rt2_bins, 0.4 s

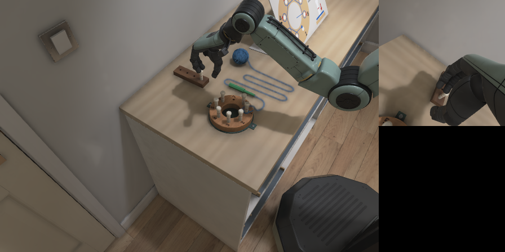R 618 287 926, 2 0 -100, 96 28 2, 40, tips 19 27 149, 31 85 150, 8 86 150, -13 48 80. Base. Camera 34 712 1539, 54 -30 -79, -58 -81 -9

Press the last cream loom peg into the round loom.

0 177 112 114 129 134 111 167 128 128 128 128 128 128 128 128 128 128 128 128 128 128 128
